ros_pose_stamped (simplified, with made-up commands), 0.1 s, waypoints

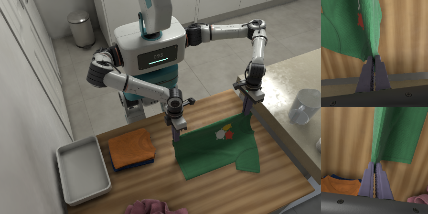R 471 -48 931, 10 0 -99, 99 1 10, 5. L 468 339 931, 10 0 -99, -99 -1 -10, 5. Base. Camera 1042 -337 1952, -59 22 -78, 38 93 -2
right_pose: {position: {x: 0.4710, y: -0.0476, z: 0.9306}, orientation: {x: 0.702, y: 0.710, z: 0.038, w: 0.036}}
right_gripper: {position: 0.0050}
left_pose: {position: {x: 0.4680, y: 0.3389, z: 0.9308}, orientation: {x: -0.709, y: 0.704, z: -0.036, w: 0.037}}
left_gripper: {position: 0.0049}
base: {forward: 0.0000, left: 0.0000, turn_left: 0.000}

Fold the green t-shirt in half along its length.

right_pose: {position: {x: 0.4500, y: -0.0486, z: 0.9124}, orientation: {x: 0.702, y: 0.710, z: 0.034, w: 0.033}}
right_gripper: {position: 0.0068}
left_pose: {position: {x: 0.4466, y: 0.3390, z: 0.9126}, orientation: {x: -0.709, y: 0.704, z: -0.034, w: 0.034}}
left_gripper: {position: 0.0065}
base: {forward: 0.0001, left: 0.0000, turn_left: 0.000}
